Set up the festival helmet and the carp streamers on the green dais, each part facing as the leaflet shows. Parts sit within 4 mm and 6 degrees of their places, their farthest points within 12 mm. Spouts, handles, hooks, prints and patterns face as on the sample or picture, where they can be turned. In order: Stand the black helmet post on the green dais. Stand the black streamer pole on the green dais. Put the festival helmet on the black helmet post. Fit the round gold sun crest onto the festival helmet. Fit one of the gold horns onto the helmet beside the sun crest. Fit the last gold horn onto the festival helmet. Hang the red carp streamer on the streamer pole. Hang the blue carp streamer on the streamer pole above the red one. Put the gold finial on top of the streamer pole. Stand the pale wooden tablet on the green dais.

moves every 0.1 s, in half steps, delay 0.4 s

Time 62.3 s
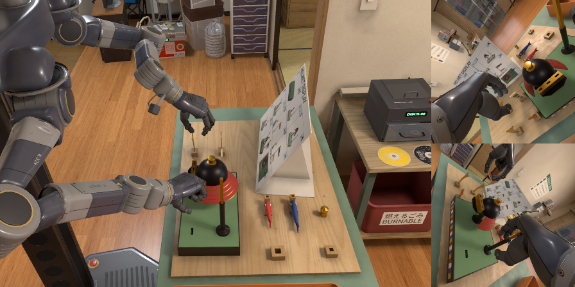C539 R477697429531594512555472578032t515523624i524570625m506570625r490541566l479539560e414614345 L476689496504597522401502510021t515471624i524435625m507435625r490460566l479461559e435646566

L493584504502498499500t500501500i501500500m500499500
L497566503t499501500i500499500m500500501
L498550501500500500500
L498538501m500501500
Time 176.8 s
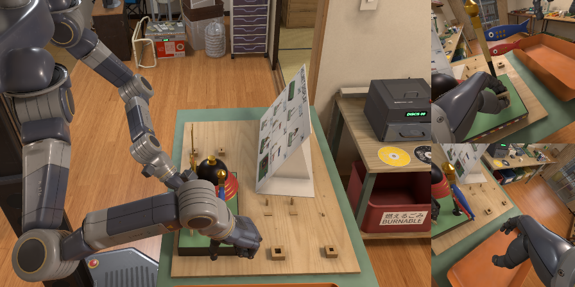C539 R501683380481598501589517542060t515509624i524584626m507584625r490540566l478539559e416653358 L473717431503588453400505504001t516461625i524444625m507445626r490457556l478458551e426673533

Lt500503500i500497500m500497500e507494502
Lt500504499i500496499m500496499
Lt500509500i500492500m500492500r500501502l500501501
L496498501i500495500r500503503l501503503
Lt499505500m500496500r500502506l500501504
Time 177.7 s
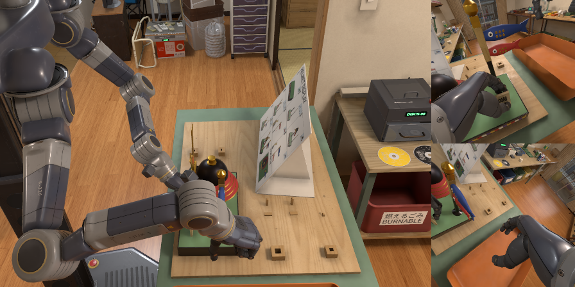C539 R501683380481598501589517542060t515509624i524584626m507584625r490540566l478539559e416653358 L473717431502588453400505504019t516470625i524436625m507436626r490459558l478460553e426673533

L497464492r500500502
L494450487r500500502
L486440484t500504500i500496500m500496500r500500502e525486485
L455440486t500512500i500488500m500488500r500500502e514492487
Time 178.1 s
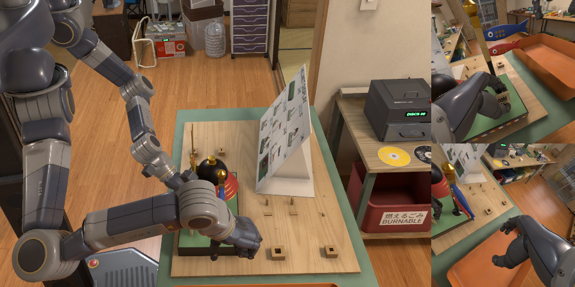C539 R501683380481598501589517542060t515509624i524584626m507584625r490540566l478539559e416653358 L473717431502588453400504504020t515471624i524436625m507436625r490460563l479461558e427672533

L427440489t500514500i500486500m500486500e501500485
L412442490t500511500i500489500e495504480
L414444489e499504473
L434458493e502502474
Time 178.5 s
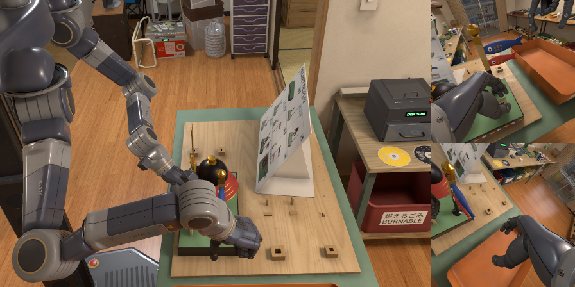C539 R501683380481598501589517542060t515509624i524584626m507584625r490540566l478539559e416653358 L472707428502588453400505504021t515471624i524435625m507435625r490460565l479461559e430670531

L458474495e502500482
L480486498e503498491
hold
hold
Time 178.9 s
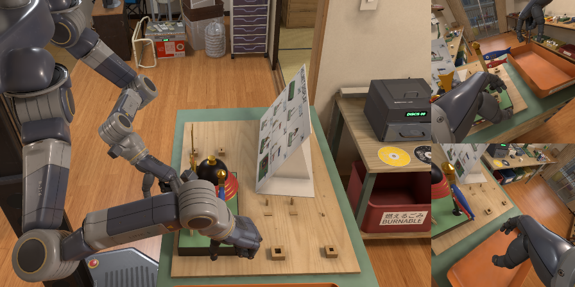C539 R501683380481598501589517542060t515509624i524584626m507584625r490540566l478539559e416653358 L453693425502588453400505504049t515485625i524421625m507421625r490460566l479461559e430671526

L496500501
hold
hold
hold
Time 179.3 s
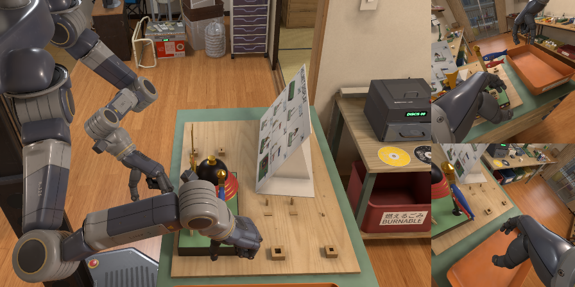C539 R501683380481598501589517542060t515509624i524584626m507584625r490540566l478539559e416653358 L450691424502588453400505504049t515485625i524421625m507421625r490460566l479461559e430671524

hold
hold
hold
hold
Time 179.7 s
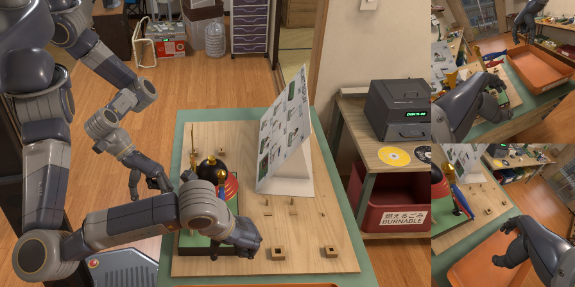C539 R501683380481598501589517542060t515509624i524584626m507584625r490540566l478539559e416653358 L450691424502588453400505504049t515485625i524421625m507421625r490460566l479461559e430671524

hold
hold
hold
hold
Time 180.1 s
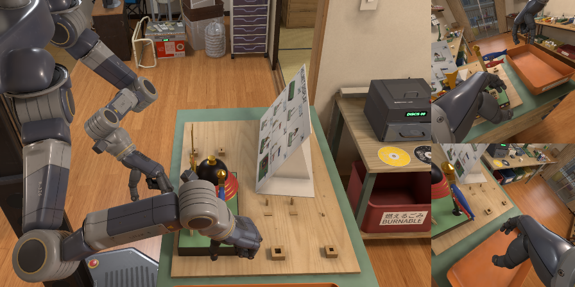C539 R501683380481598501589517542060t515509624i524584626m507584625r490540566l478539559e416653358 L450691424502588453400504504049t515485625i524421625m507421625r490460566l479461559e430671524

hold
hold
hold
hold
